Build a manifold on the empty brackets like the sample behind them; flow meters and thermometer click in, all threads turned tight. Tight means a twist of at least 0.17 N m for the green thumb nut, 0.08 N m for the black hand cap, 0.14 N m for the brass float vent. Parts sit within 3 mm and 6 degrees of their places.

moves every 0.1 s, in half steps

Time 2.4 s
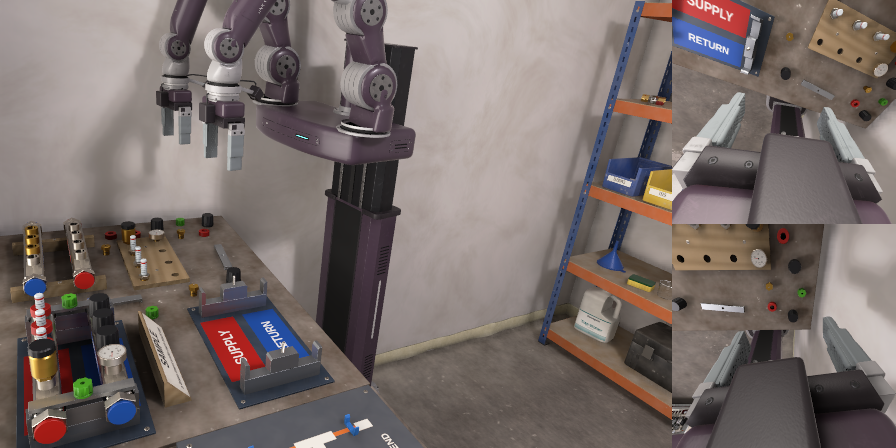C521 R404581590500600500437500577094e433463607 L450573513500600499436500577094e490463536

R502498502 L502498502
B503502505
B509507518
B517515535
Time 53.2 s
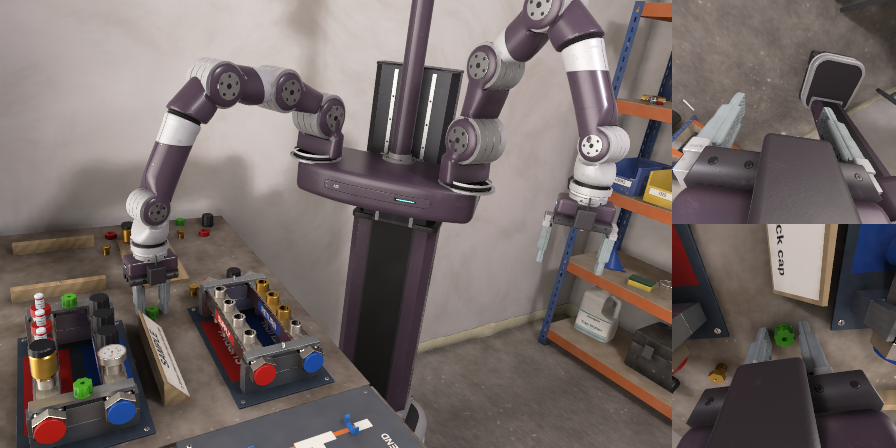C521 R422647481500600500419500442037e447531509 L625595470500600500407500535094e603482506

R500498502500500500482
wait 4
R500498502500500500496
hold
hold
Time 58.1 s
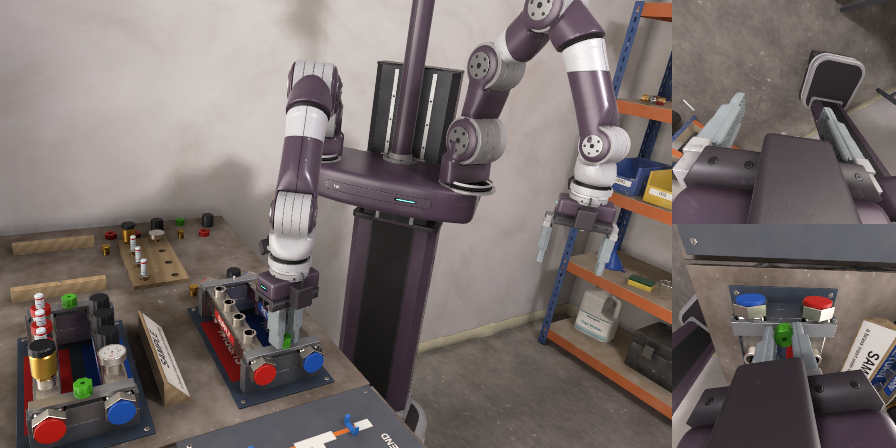C521 R492627437499600500418499442023e495527491 L625595470500600500407500535094e603482506

R500502502498618498500
R500502502500618498500
R500502502500618498500
R500502502498618498500
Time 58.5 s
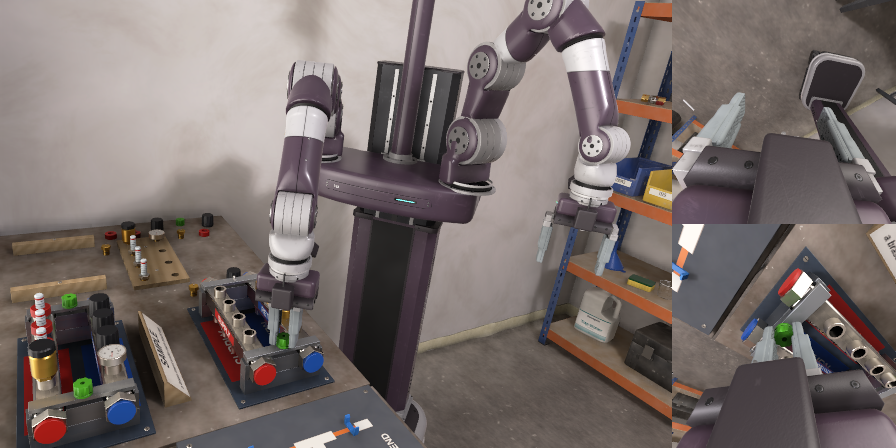C521 R492627437499600500404499527022e495527491 L625595470500600500407500535094e603482506

R500502502498620498500
R500502502500618498500
R500502502500616498500
R500502502498618498500
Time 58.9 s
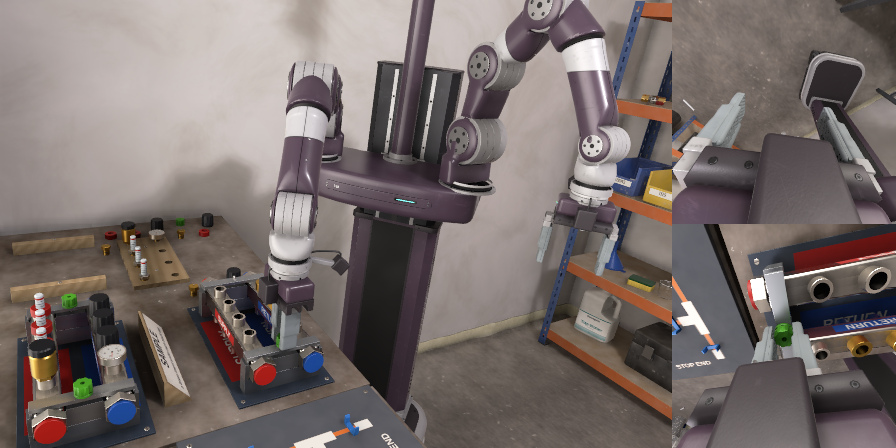C521 R492627437499600500460499592022e495527491 L625595470500600500407500535094e603482506

R500502502498618498500
R500502502498620498500
R500502502498616498500
R500502502498618498500
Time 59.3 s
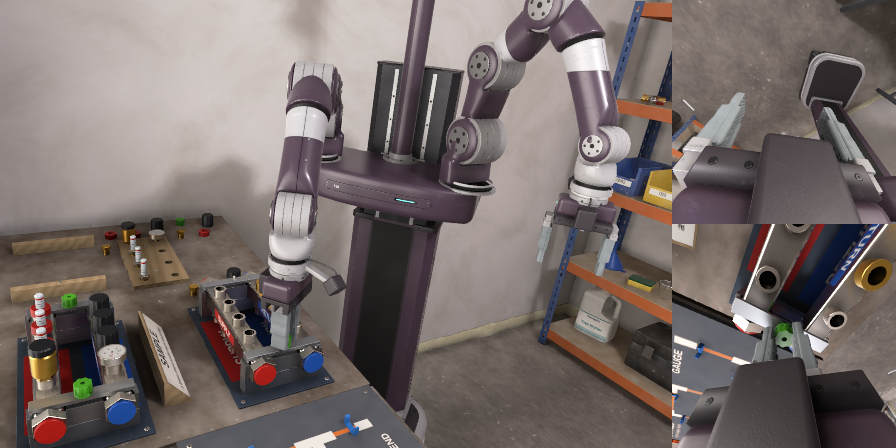C521 R492627437499600500546500589023e495527491 L625595470500600500407500535094e603482506

R500502502498618498500
R500502502498618498500e499496494 Le500502500
R500502502500610498500
R500502502500570498500
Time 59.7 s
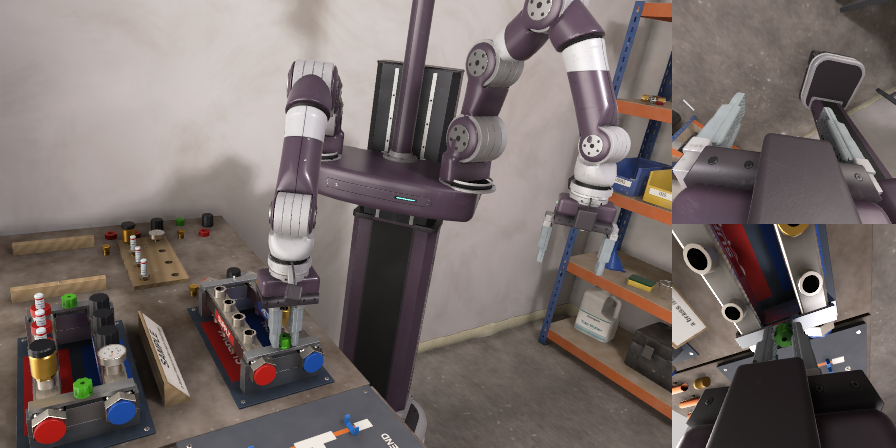C521 R492627437499600500596501527023e495526490 L625595470500600500407500535094e602482506

R500502502498524500500
hold
hold
R500502502500500500510
hold
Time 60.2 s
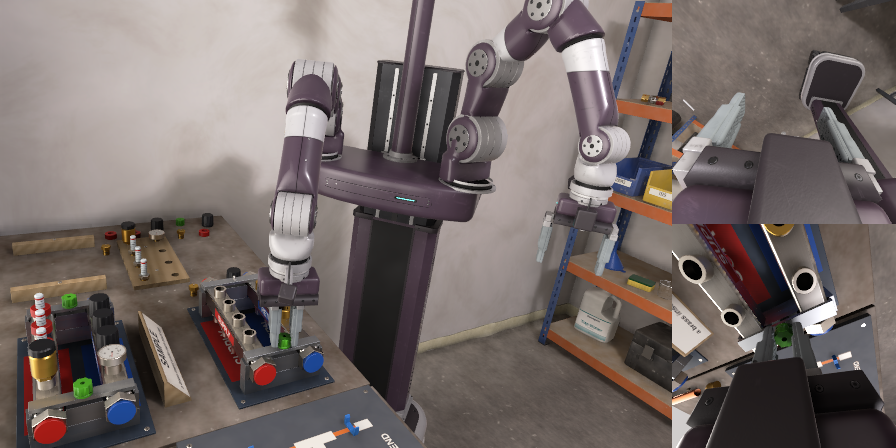C521 R492627437499600500597501523032e495526490 L625595470500600500407500535094e602482506

hold
hold
R498496504498492498500
R498496504500452500500
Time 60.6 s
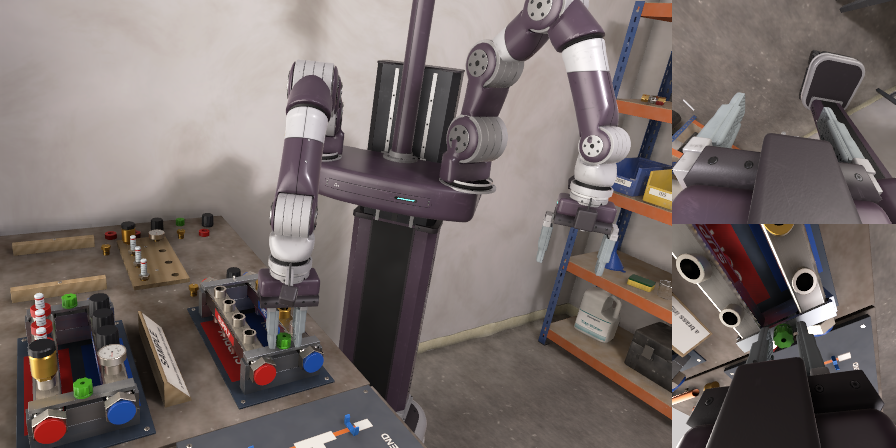C521 R493628437500600499597500525033e495526490 L625595470500600500407500535094e602482506

R498498502500406500500
R500500500500386500500
R498498502500382500500
R498498504500384500500
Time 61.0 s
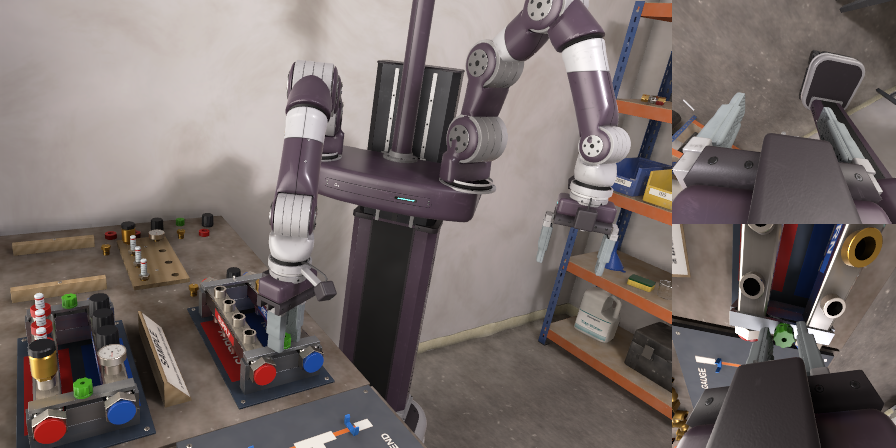C521 R493628437500600500550500587033e495527490 L625595470500600500407500535094e602482506

R498498502498382500500
R498498502500382500500
R498498502500384502500
R500500502500382500500
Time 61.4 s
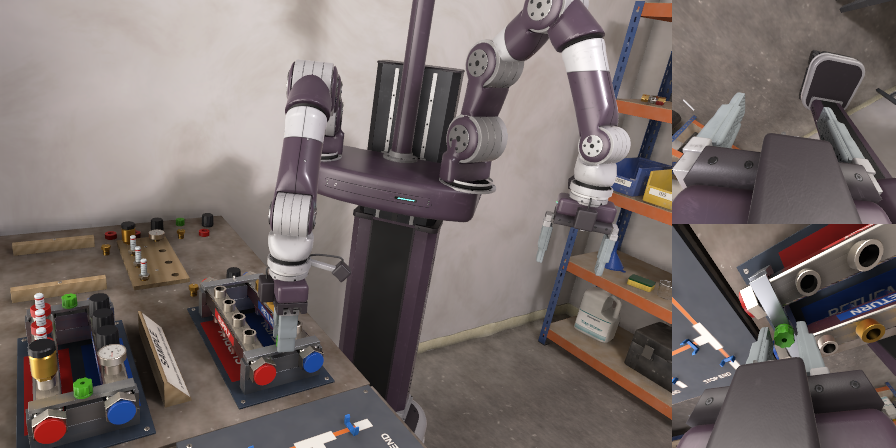C521 R492627437499600500464500593033e495526490 L625595470500600500407500535094e602482506

R500500502500382500500
R498498502500382500500
R498496502500384500500
R498498502500384500500
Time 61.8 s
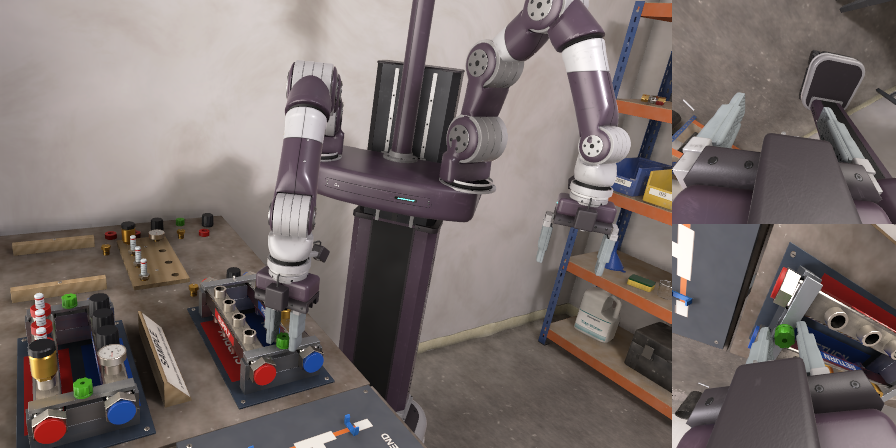C521 R492628437500600500405500530033e495527490 L625595470500600500407500535094e602482506

R498498502498382502500
R498498504498382502500
R500498504500380500500
R500500502500382500500
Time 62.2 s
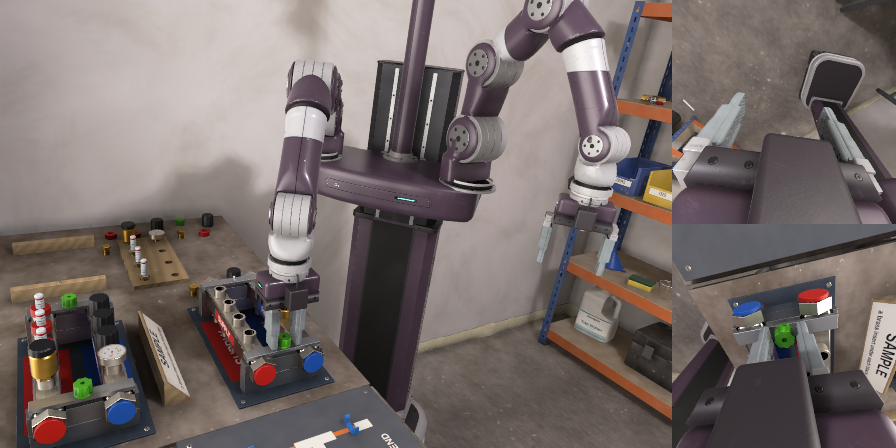C521 R492627437500600499417500443033e495527491 L625595470500600500407500535094e602482506

R498500502500382502500
R498498502500384502500
R498498502500382500500
R498498502500382500500
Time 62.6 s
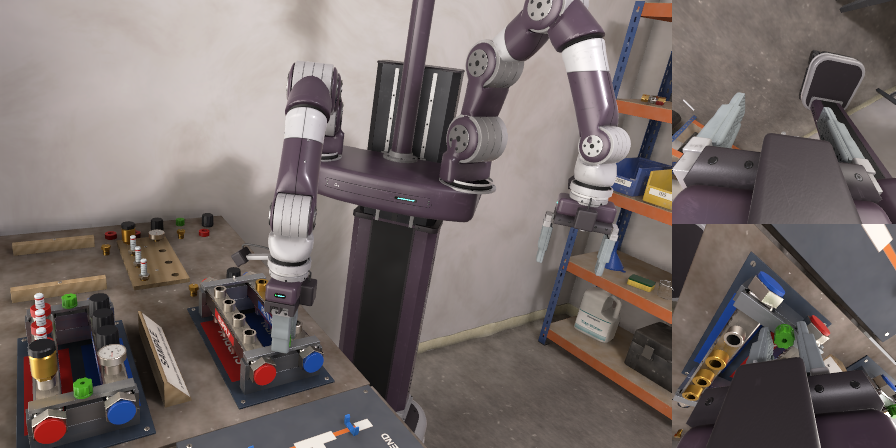C521 R492628437500600500493500400033e495527491 L625595470500600500407500535094e602482506

R500498502498382500500
R500498502498382500500
R498498502500388502500
R498498502500420502500
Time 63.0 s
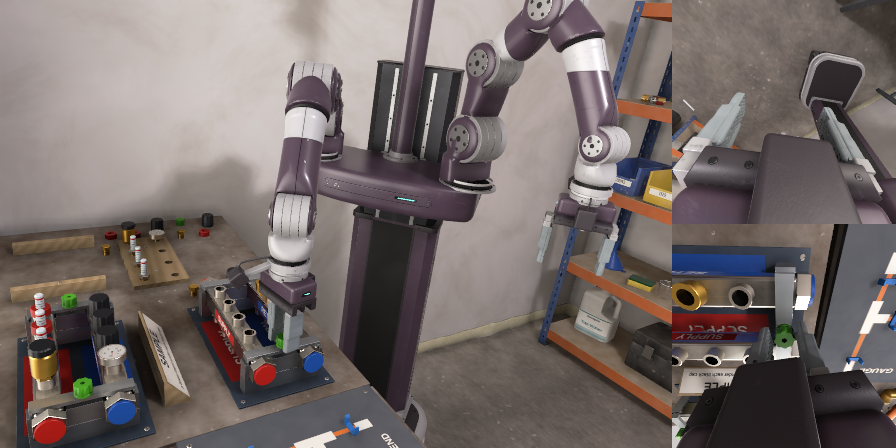C521 R492628437499600500572500431033e495527491 L625595470500600500407500535094e602482506

R498498504500458500486
R498498504500482498500
hold
hold
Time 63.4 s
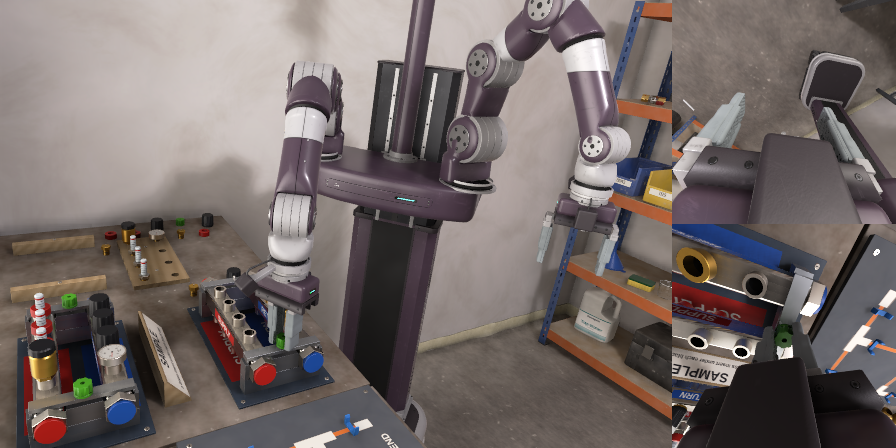C521 R492628437500600500585500447022e495527491 L625595470500600500406500535094e602482506

R498498502500508500500
R498500502500546500500
R498500502498588500500
R498500502500608500500
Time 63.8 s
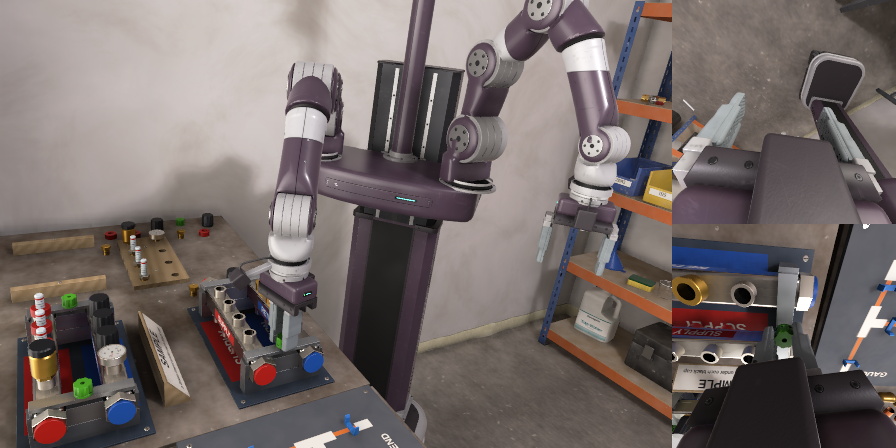C521 R492628437499600500561500421023e495527491 L625595470500600500406500535094e602482506

R498500502500610498500
R498500502498610498500
R498500502500610500500
R498500502500612500500
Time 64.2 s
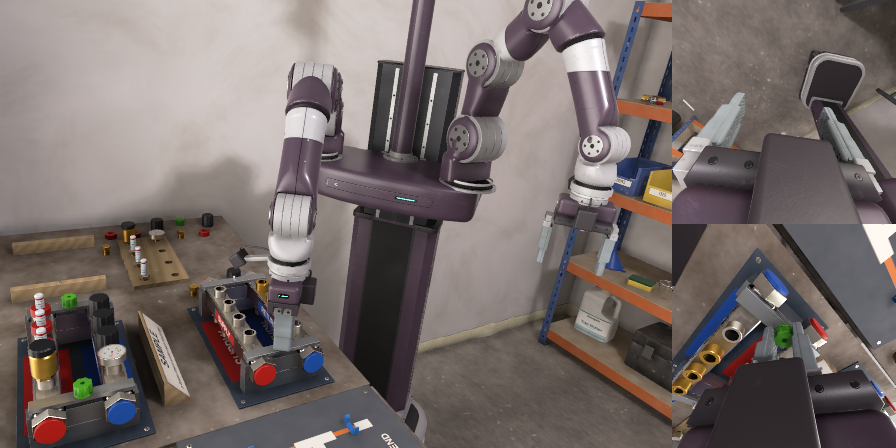C521 R492628437499600500482500402023e495527491 L625595470500600500406500535094e602482506

R498500502500612498500
R498500502500612498500
R498498502500610500500
R498498502500612500500
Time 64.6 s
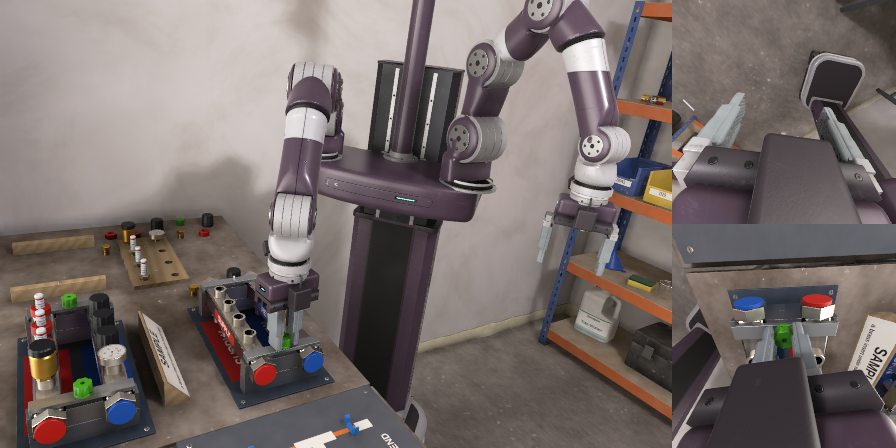C521 R492628437499600500414499448022e495527491 L625595470500600500406500535094e602482506

R498500502498612498500
R498500502498610498500
R498500502500612498500
R498498502500610498500
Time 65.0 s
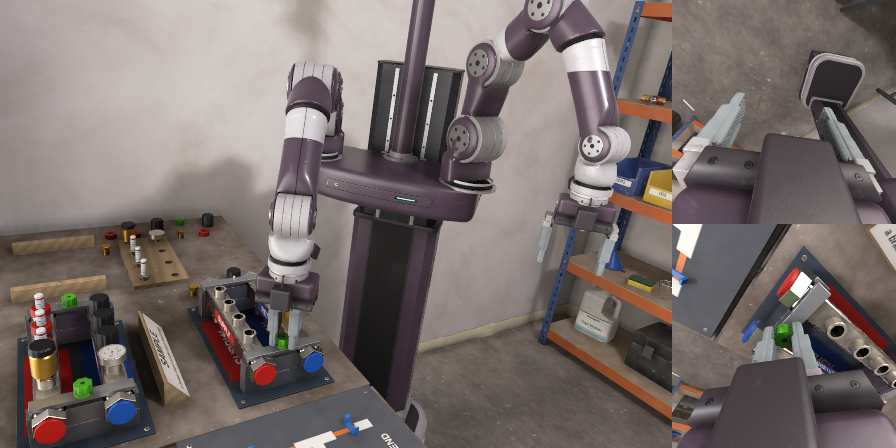C521 R492628437499600500405500531023e495527491 L625595470500600500407500535094e602482506

R498498502500610498500
R498498502500612498500
R498498502498610498500
R498500502498610500500
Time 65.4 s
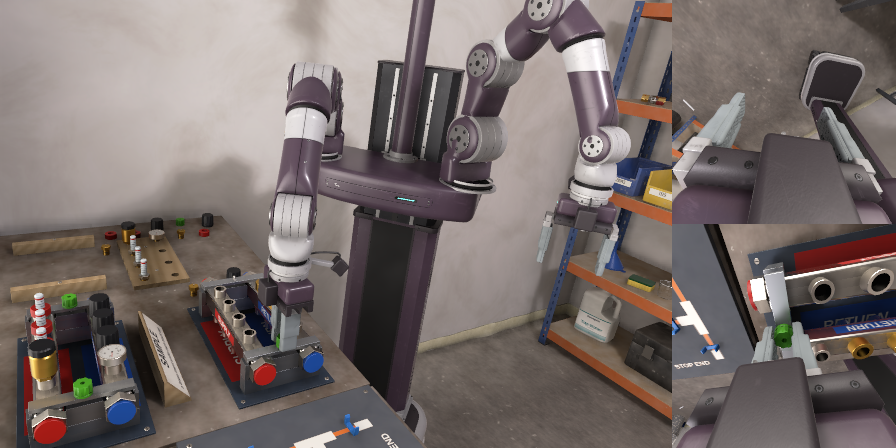C521 R492628437500600500460500591023e495527491 L625595470500600500407500535094e602482506

R498498502500610498500
R498498502500612498500
R498498502500612500500
R498498502500610500500
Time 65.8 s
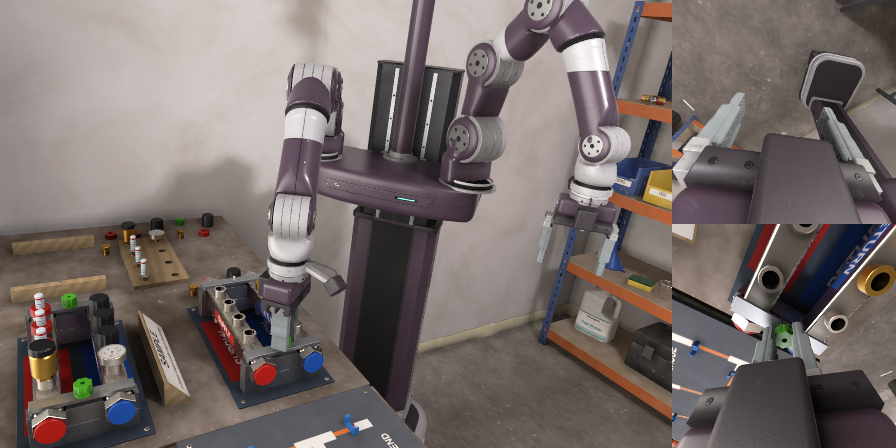C521 R492628437500600500541500591022e495528491 L625595470500600500407500535094e602482506

R498498502498612500500
R498498502498612500500
R498498502500604500500
R498498502500564500500
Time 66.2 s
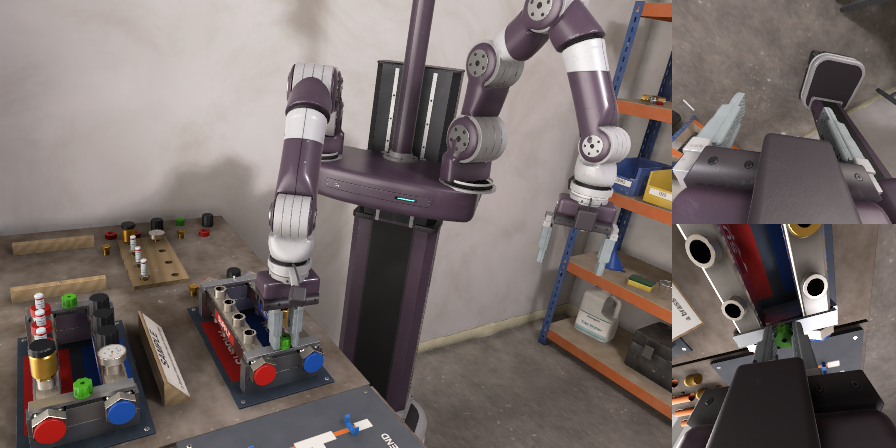C521 R492628437499600500595501531022e495528491 L625595470500600500407500535094e602482506

R498498502500522500500
hold
hold
R498498502500500500510
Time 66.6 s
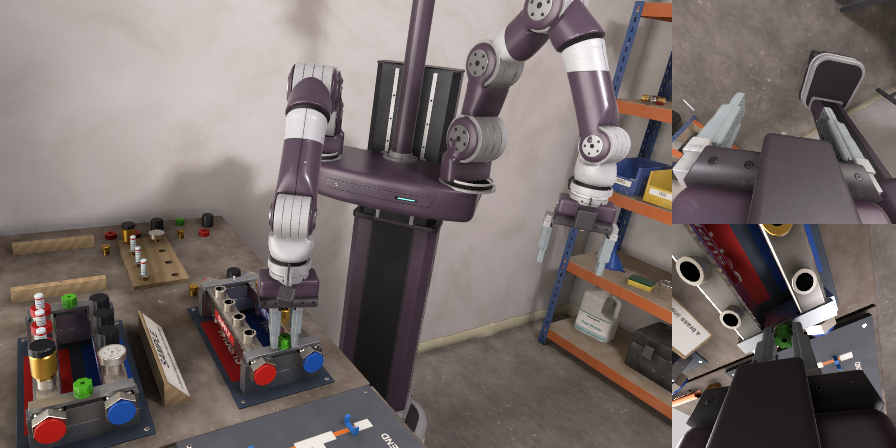C521 R492628437499600500598501522022e495528491 L625595470500600500407500535094e602482506

hold
hold
hold
R500498504500490500500
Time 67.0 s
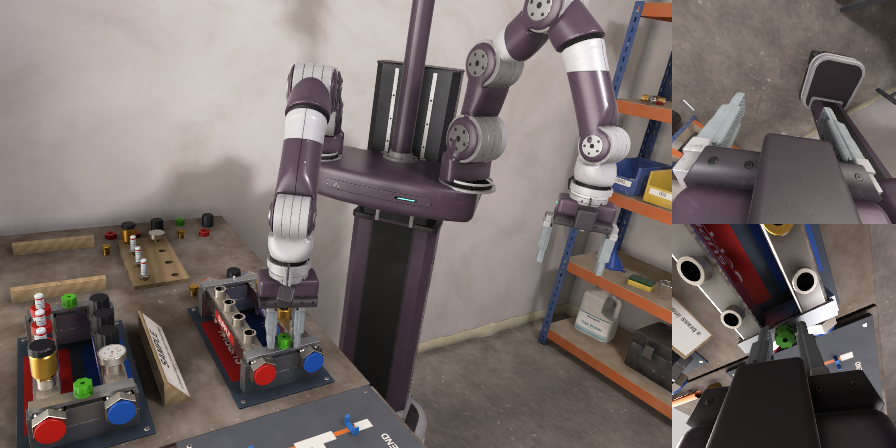C521 R492628437499600500597501523032e495528491 L625595470500600500407500535094e602482506

R500498504500450500500
R498498502498406500500
R498498502500386500500
R498498502500382500500
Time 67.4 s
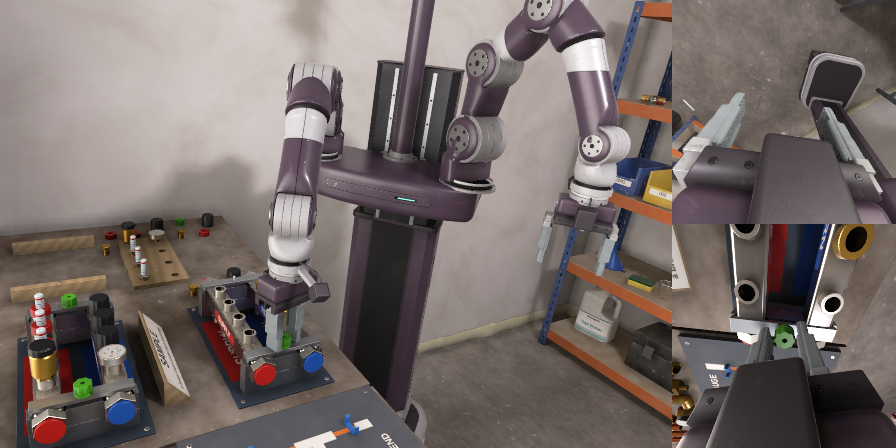C521 R492628437499600500560500580032e495528491 L625595470500600500407500535094e602482506

R500498502500382500500
R498498502500380500500
R498498502500382500500
R498498502500382500500
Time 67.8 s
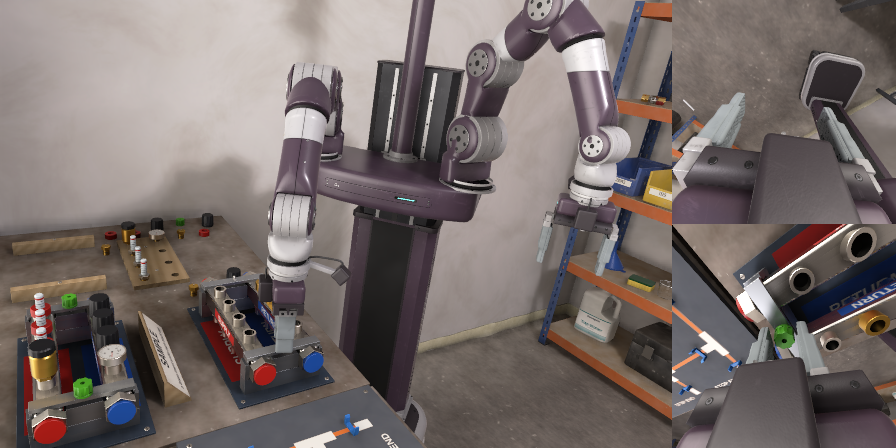C521 R492628437500600500474500597032e495528491 L625595470500600500407500535094e602482506

R500498502500382500500
R500498502500382500500
R498498502500384500500
R498498502498384500500
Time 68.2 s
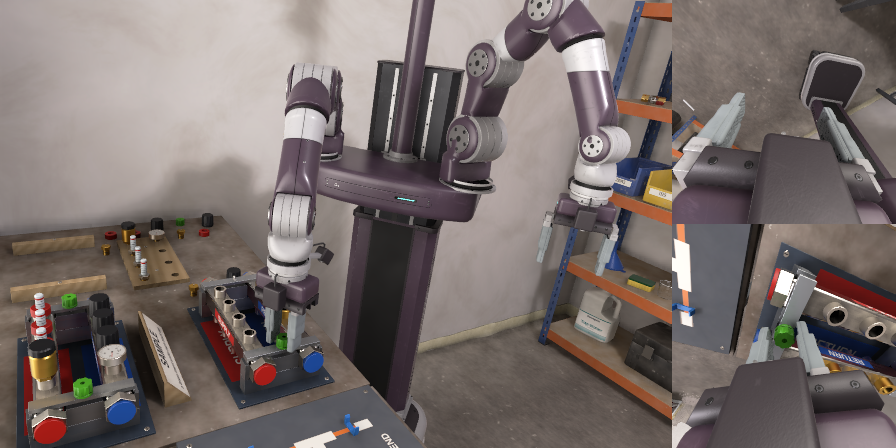C521 R492628437500600500408500540032e495528491 L625595470500600500407500535094e602482506

R498498502498382502500
R498498504500382502500
R500498502500382500500
R500498502500382500500
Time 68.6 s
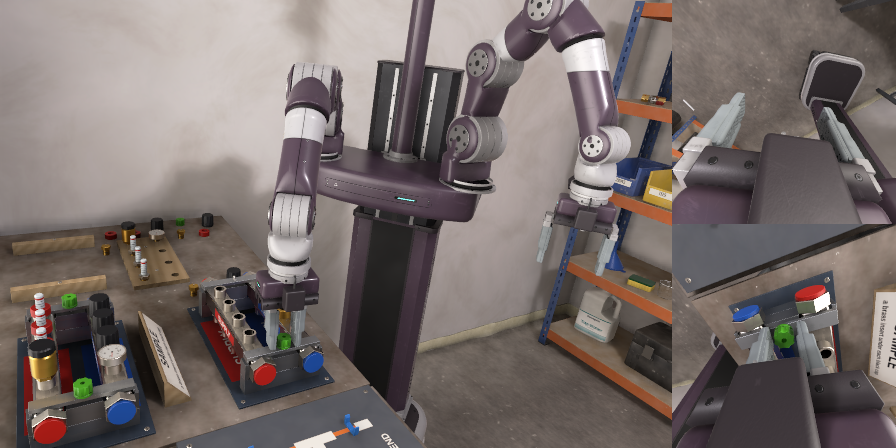C521 R492628436500600499411500454032e495528491 L625595470500600500407500535094e602482506

R498498502500382502500
R498498502500382502500
R498498504500382500500
R498498504500382500500
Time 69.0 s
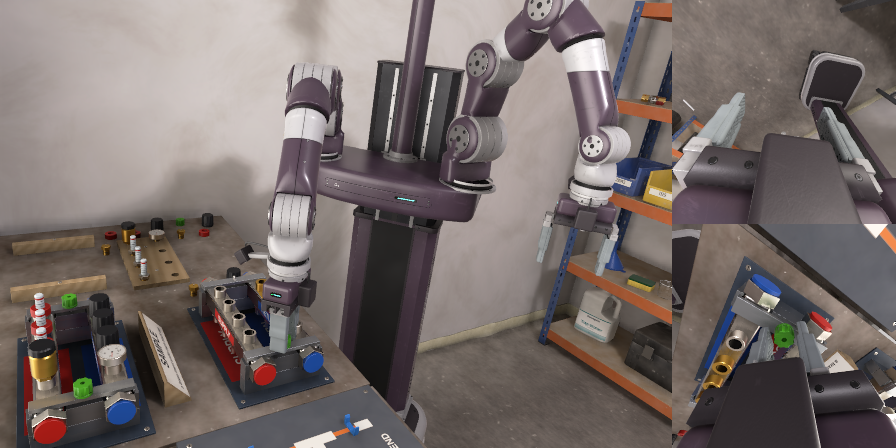C521 R492628437500600500481500402032e495528491 L625595470500600500407500535094e602482506

R498498502498382500500
R500498502498380500500
R500498502500382502500
R500498502500390502500
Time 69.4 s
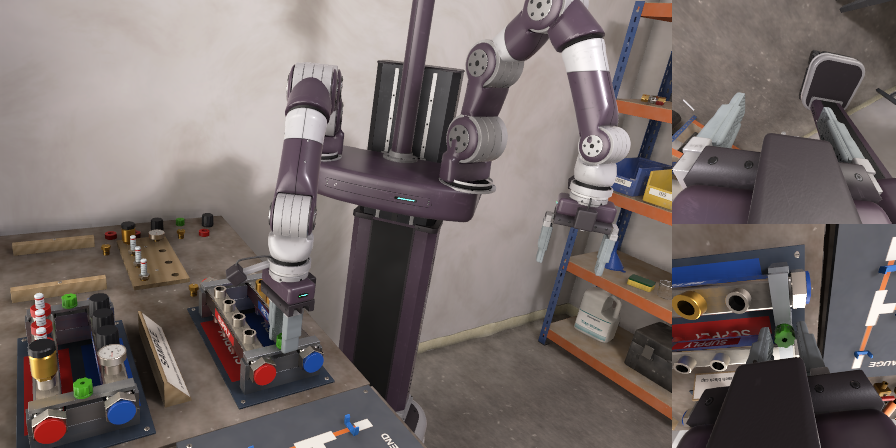C521 R492628437499600500565500424032e495528491 L625595470500600500407500535094e602482506

R498498502500420500500
R498498502500456500486
R498498502498482500500
hold
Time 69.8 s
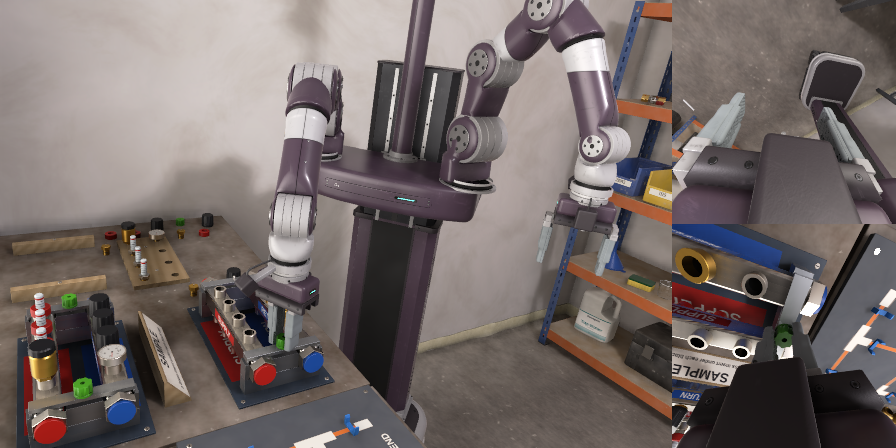C521 R492628437499600500585500447023e495528491 L625595470500600500406500535094e602482506

R498498502500500500500
R498498502500508500500
R498498502500546498500
R498498502500588498500
